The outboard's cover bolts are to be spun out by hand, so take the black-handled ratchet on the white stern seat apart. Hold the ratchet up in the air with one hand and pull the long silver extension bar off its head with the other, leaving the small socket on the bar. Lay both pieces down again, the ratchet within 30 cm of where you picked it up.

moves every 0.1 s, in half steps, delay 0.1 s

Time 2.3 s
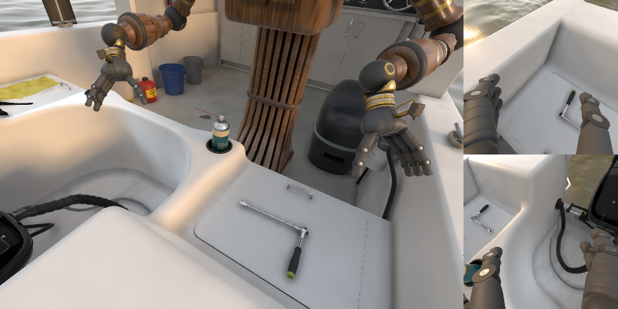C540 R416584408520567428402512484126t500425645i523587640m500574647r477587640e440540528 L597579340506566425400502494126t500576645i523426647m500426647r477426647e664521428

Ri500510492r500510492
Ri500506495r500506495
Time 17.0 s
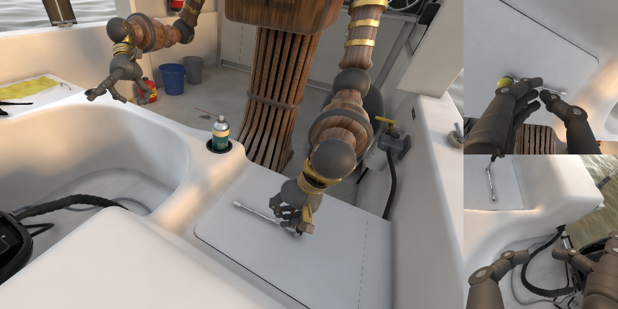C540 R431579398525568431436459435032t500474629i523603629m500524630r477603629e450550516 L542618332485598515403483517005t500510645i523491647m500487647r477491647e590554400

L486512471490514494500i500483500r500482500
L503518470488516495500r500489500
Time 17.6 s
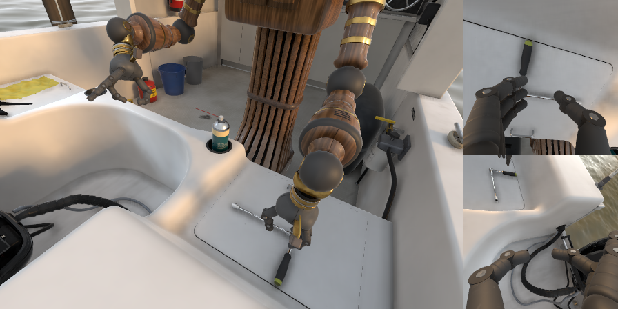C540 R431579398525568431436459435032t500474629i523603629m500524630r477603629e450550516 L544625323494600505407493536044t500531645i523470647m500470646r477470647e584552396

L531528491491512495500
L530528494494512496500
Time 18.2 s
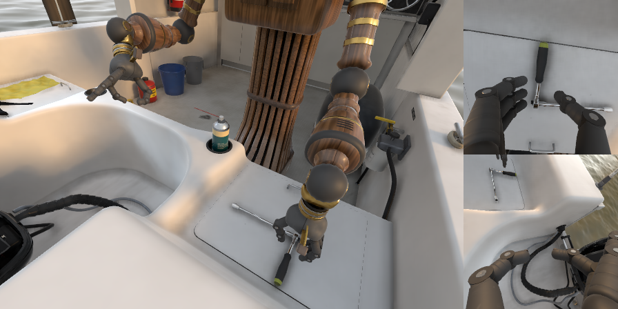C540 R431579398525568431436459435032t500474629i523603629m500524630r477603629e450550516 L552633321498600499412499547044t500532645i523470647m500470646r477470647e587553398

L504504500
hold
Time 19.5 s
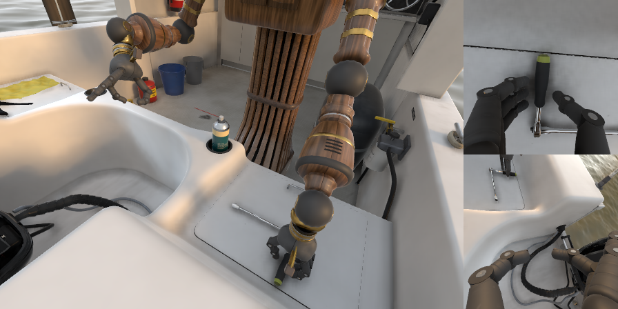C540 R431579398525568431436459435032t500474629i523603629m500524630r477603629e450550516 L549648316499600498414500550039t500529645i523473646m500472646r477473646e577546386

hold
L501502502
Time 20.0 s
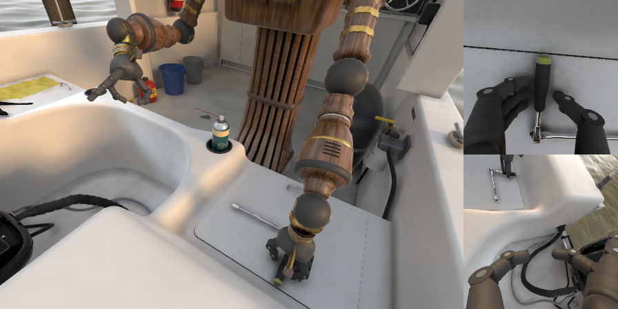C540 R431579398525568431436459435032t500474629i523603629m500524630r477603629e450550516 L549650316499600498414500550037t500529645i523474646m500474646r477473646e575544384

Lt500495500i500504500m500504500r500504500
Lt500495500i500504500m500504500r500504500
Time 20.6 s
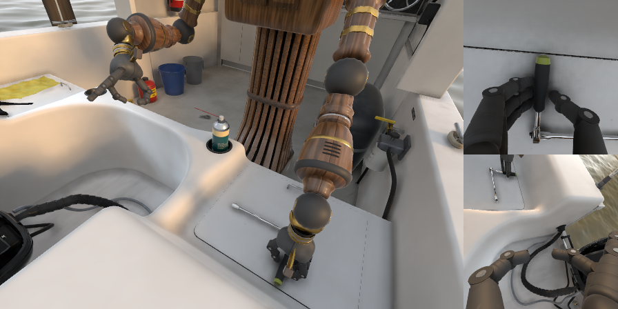C540 R431579398525568431436459435032t500474629i523603629m500524630r477603629e450550516 L549650316499600498414500550024t500522645i523480646m500480646r477479646e575544384

Lt500495500i500499500m500504500
Lt500495500m500504500r500504500
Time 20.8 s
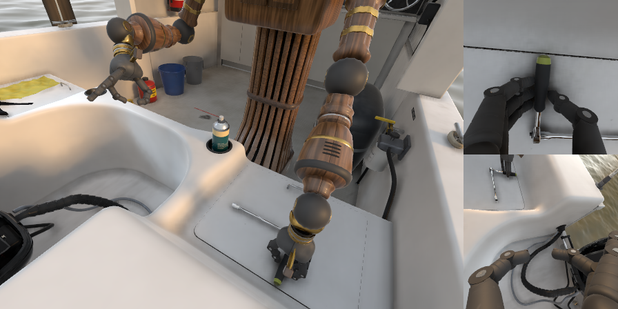C540 R431579398525568431436459435032t500474629i523603629m500524630r477603629e450550516 L549650316499600498414500550020t500520645i523481646m500482646r477481646e575544384

Lt500501500m500504500
Lt500499499i500500501m500501500r500499500
Lt500485494i500508498m500507497r500506498
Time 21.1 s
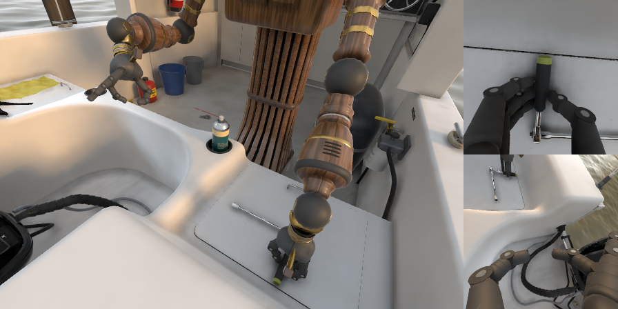C540 R431579398525568431436459435032t500474629i523603629m500524630r477603629e450550516 L549650316499600498414500550017t500519645i523480646m500484647r477483646e575544384

Lt500472486i500515495m500513494r500512495
Lt500464478i500520491m500519491r500518492
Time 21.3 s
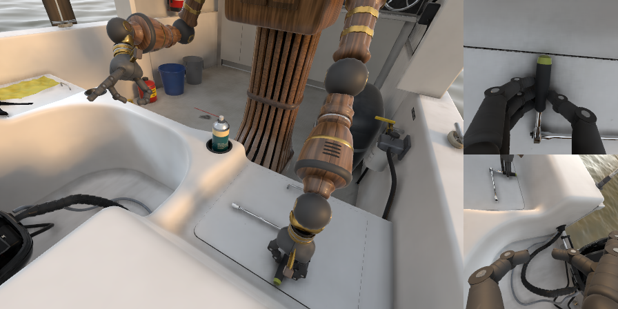C540 R431579398525568431436459435032t500474629i523603629m500524630r477603629e450550516 L549650316499600498414500550015t500517644i523482646m500485646r477484646e575544384

Lt500466479i500518492
Li500518493m500520492r500518493
Lt500467480
hold
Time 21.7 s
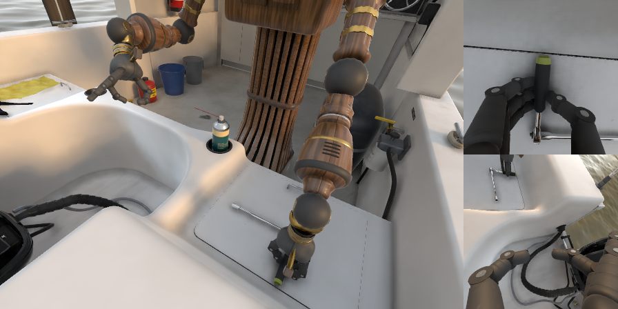C540 R431579398525568431436459435032t500474629i523603629m500524630r477603629e450550516 L549650316499600498414500550013t500516644i523483646m500485646r477484645e575544384

L501500502500502500500
hold
hold
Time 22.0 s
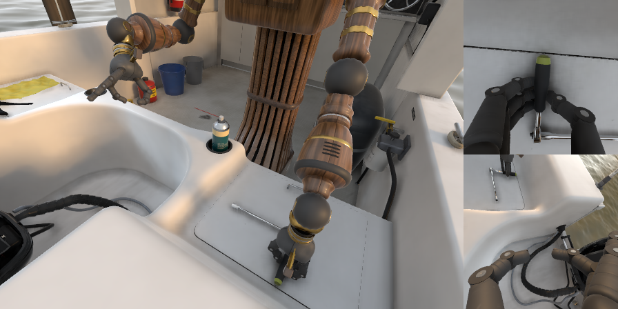C540 R431579398525568431436459435032t500474629i523603629m500524630r477603629e450550516 L549650316499600498414501551013t500515644i523483646m500485646r477484645e575545385

R503498496499496503500 L498490501501498502500
R508496494497492508500 L497476504504494503500
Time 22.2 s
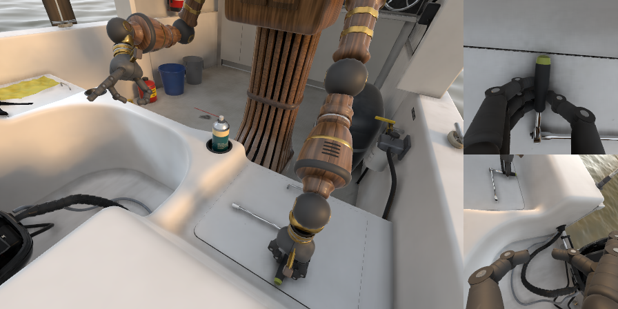C540 R431579398525568432436458435032t500474629i523603629m500524630r477603629e450550516 L549650317499600498414501551013t500515644i523483646m500485646r477484645e576545385

R512494492495488513500 L494458505504490505500
R515494490495484516500 L489442510507488505500
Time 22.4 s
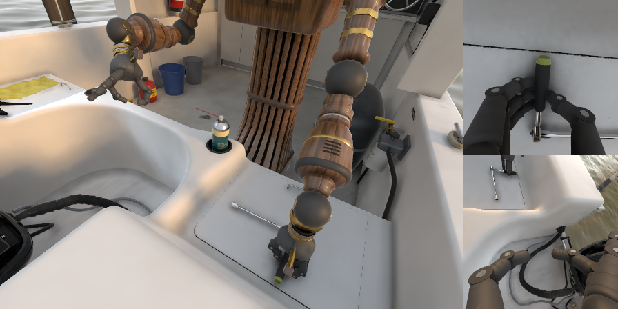C540 R432579397525568432441455433032t500474629i523603629m500524630r477603629e451551515 L548647317498600499412499548013t500515644i523483646m500485646r477484646e578547388

R518492487494480519500 L484426517510484506500
R519492484493476521500 L480416523515480508500
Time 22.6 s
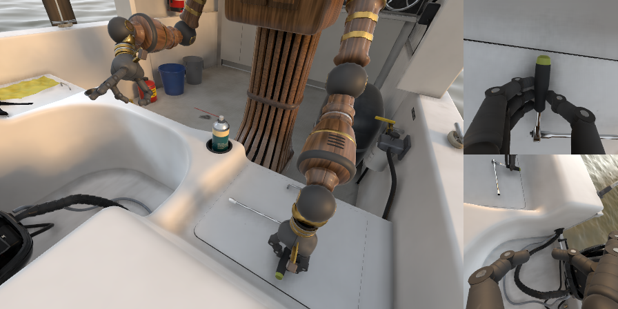C540 R433578396525568432446451431032t500474629i523603629m500524630r477603629e452552514 L548642318497600501411497545013t500515644i523483646m500485646r477484646e580549390

R522490482494474523500 L473414531518476509500
R522490482494474523500 L467416536519472511500
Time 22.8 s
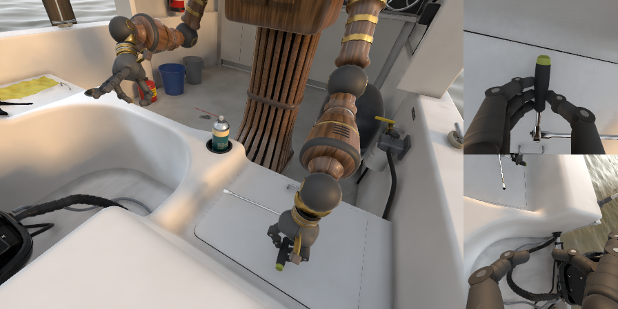C540 R435577394526569432457445428032t500474629i523603629m500524630r477603629e454553511 L545633321494600505408492538013t500515644i523483646m500485646r477484646e582551393

R522492482492474524500 L462426545519470511500
R522490482492474524500 L459438549520470510500
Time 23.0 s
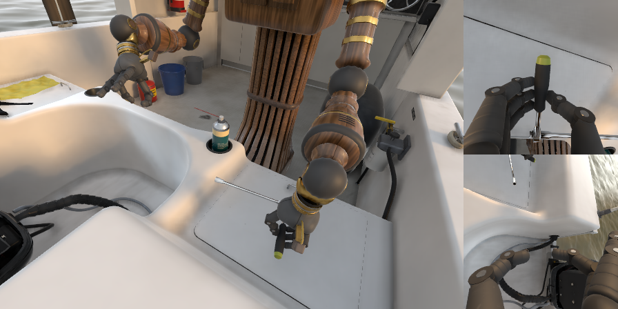C540 R438576392526569433469440426032t500474629i523603629m500524630r477603629e457555508 L541624325489599510405487527013t500515644i523483646m500485646r477484646e584552395

R522490482492474524500 L456450551521472512500
R522492482491474522500 L452458552520472513500
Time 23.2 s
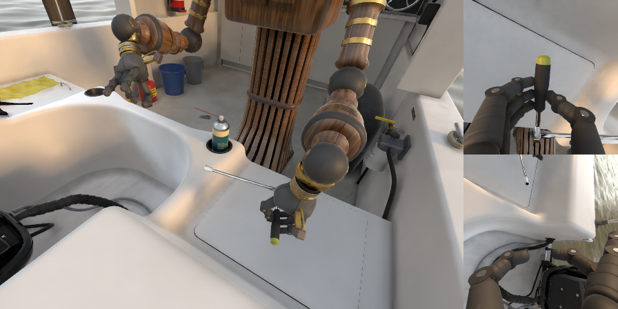C540 R441575390526570433486434426032t500474629i523603629m500524630r477603629e461557503 L536615332483597517403480512013t500515644i523483646m500485646r477484646e585554399

R522490482491474522500 L450466558520472513500
R522490482492474524500 L449472560519472511500
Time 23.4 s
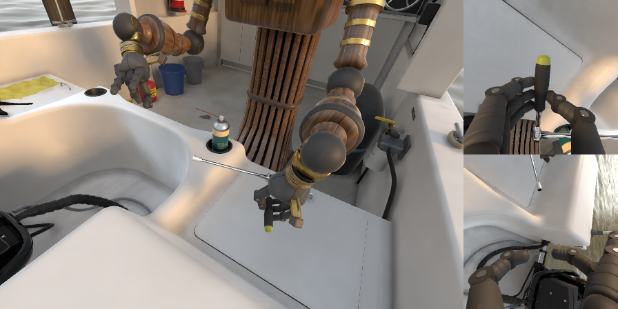C540 R443575388527570434496432427032t500474629i523603629m500524630r477603629e463557501 L532612337478595520403477503013t500515644i523483646m500485646r477484646e585554401

R522490482492474524500 L449478563520470510500
R524490481493474521500 L446484562520470513500
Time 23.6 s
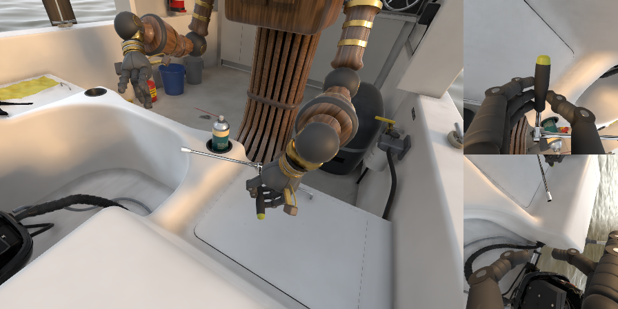C540 R445573386527570434510430430032t500474629i523603629m500524630r477603629e466558498 L526609343472593524404473491013t500515644i523483646m500485646r477484646e584556405

R524490481493474521500 L447486564520472513500
R522490482492474524500 L445486565520472513500
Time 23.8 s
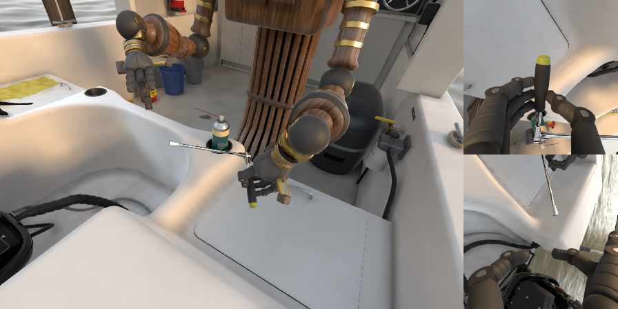C540 R448572384528570435523429433032t500474629i523603629m500524630r477603629e469559494 L520607350465590527407470478013t500515644i523483646m500485646r477484646e583557409

R522490482492474524500 L447486564519472511500
R523492484493474521500 L449486563519472511500t500468481m500520491r500519492
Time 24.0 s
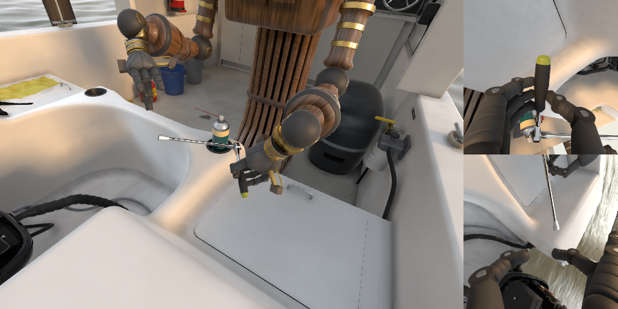C540 R450571382528571435536430439032t500474629i523603629m500524630r477603629e472560491 L513606358458586529412468465013t500515644i523483646m500485646r477484646e581559415

R522492485492478520500 L451488560517474512500
R517492485493480517500 L458490554514476511500
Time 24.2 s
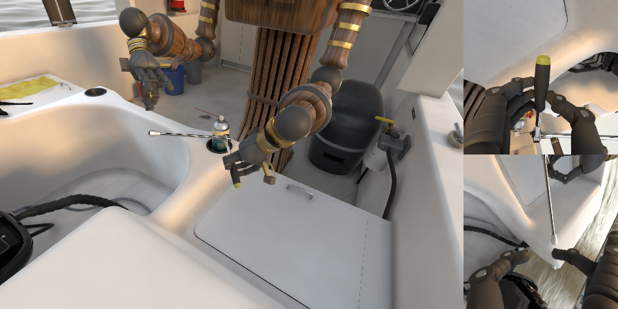C540 R453571380528571436548432445032t500474629i523603629m500524630r477603629e475560487 L508604365452582530417468454013t500515644i523483646m500485646r477484646e579560421

R514492488495484513500 L464490544513480509500
R512494492496486511500 L469490537511484508500
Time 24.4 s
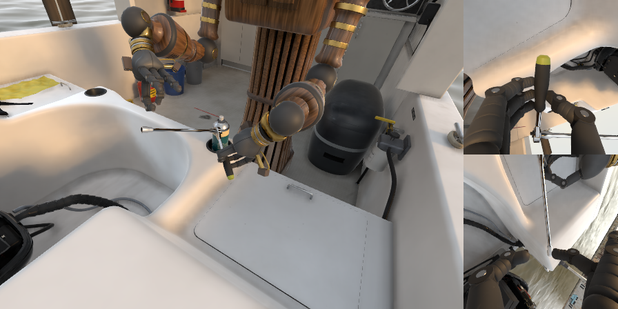C540 R455570378528571436557434451032t500474629i523603629m500524630r477603629e478560485 L503603371446579529423468445013t500515644i523483646m500485646r477484646e578560428

R510496493497490508500 L477492529507488505500
R506498495498494505500 L484494521506492504500
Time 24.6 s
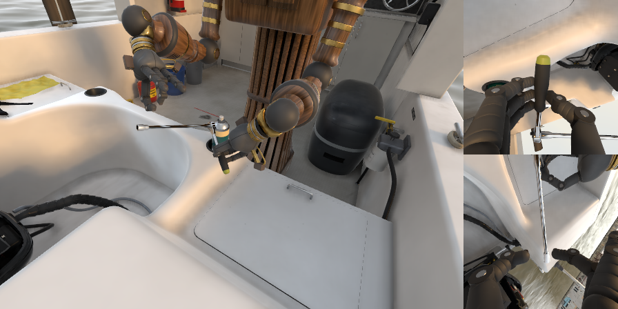C540 R456569377529572437563436456032t500474629i523603629m500524630r477603629e480560482 L498602376441576529429468437013t500515644i523483646m500485646r477484646e575560434

L492496511
hold
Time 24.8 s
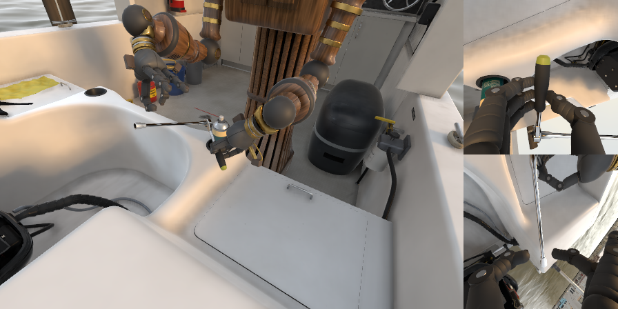C540 R457569377529572437565437457032t500474629i523603629m500524630r477603629e481560482 L497602378440575529430469435013t500515644i523483646m500485646r477484646e575560435

L500500500501500502500
hold
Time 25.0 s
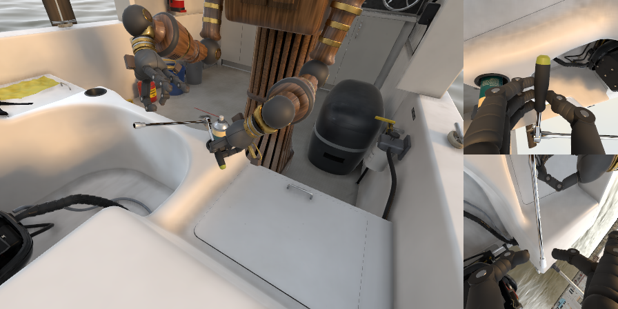C540 R457569377529572437565437458032t500474629i523603629m500524630r477603629e481560482 L496602378440574529431469435013t500515644i523483646m500485646r477484646e575560435

hold
R505506496t500503499m500497500
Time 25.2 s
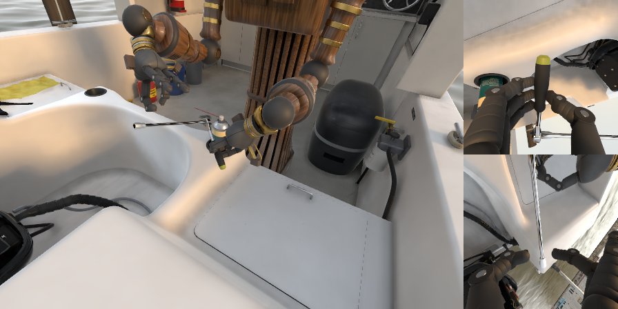C540 R457569377529572437565437458032t500474629i523603629m500524630r477603629e481560482 L496602378440574529431469435013t500515644i523483646m500485646r477484646e575560435

R510514488498498501500t500504498i500499501m500493497r500499501
R513522480t500502499i500500499m500498500r500500499
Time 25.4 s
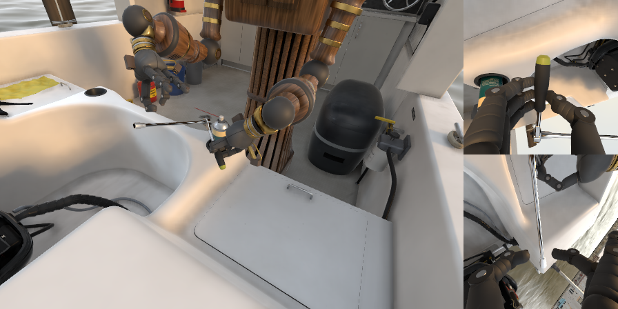C540 R457570376529572437565437458031t500475629i523603629m500523630r477603629e481560481 L496602378440574529431469435013t500515644i523483646m500485646r477484646e575560435

R514526475t500504498i500499501m500492497r500499501
R515526475501498502500t500510496i500496504m500485493r500496504
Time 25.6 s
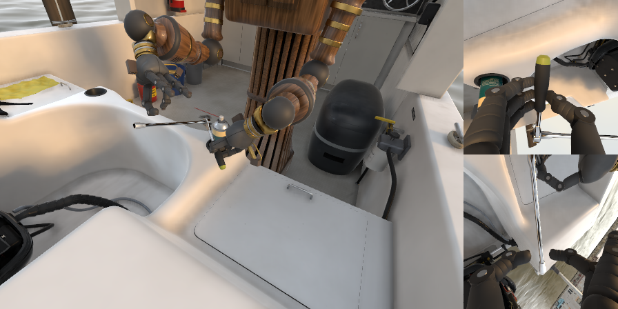C540 R459572374529571436565437459025t500477628i523602630m500519629r477602630e484560480 L496602378440574529431469435013t500515644i523483646m500485646r477484646e575560435

R512522479t500501500i500501500m500498500r500501500
R508516485t500498502m500507504
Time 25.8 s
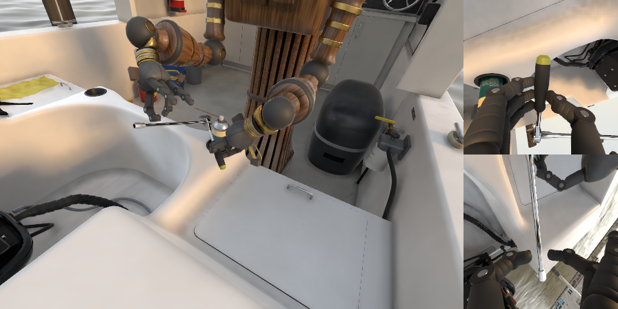C540 R460575371529572437566437459018t500479627i523602630m500515627r477602630e486559478 L496602378440574529431469435013t500515644i523483646m500485646r477484646e575560435

R505510491m500511505
R503504496
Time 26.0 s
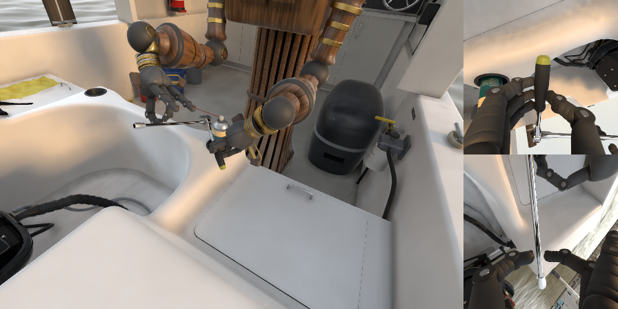C540 R461578369529572437566437459020t500479628i523601631m500517629r477601631e488559476 L496602378440574529431469435013t500515644i523483646m500485646r477484646e575560435

Ri500502498r500502498
hold
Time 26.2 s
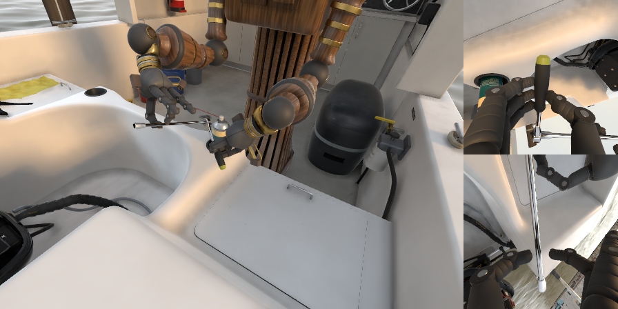C540 R462578369529572437566437459025t500478629i523601631m500521630r477601631e488559476 L496602378440574529431469435013t500515644i523483646m500485646r477484646e575560435

Rt500507500m500496500
Rt500507500i500502498m500495500r500502498
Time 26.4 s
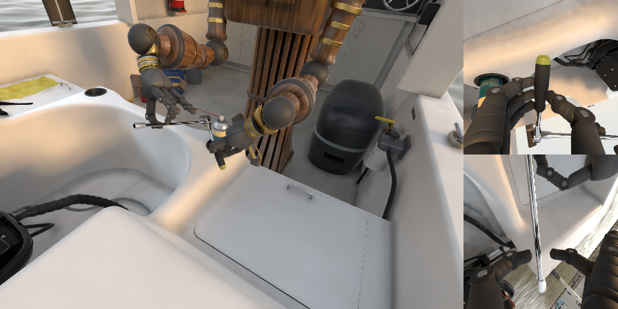C540 R462578369529572437566437459025t500478629i523601631m500521630r477601631e488559476 L496602378440574529431469435013t500515644i523483646m500485646r477484646e575560435

Rt500506500
Rm500495500
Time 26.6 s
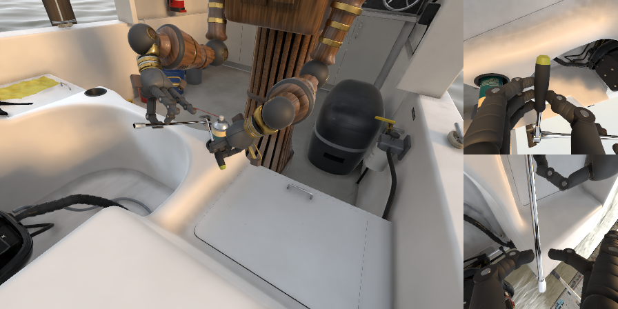C540 R462578369529572437566437459017t500483629i523601631m500517630r477601631e488559476 L496602378440574529431469435013t500515644i523483646m500485646r477484646e575560435

Rt500502500m500495500
Rt500502500m500495500
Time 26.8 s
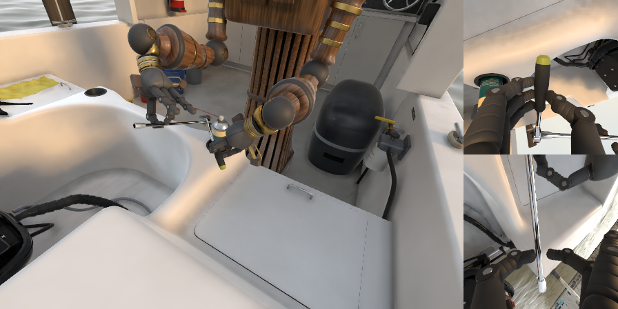C540 R462578369529572437566437459014t500484629i523600631m500515630r477600631e488559476 L496602378440574529431469435013t500515644i523483646m500485646r477484646e575560435

Rt500503499m500495500
Rt500504499m500495500
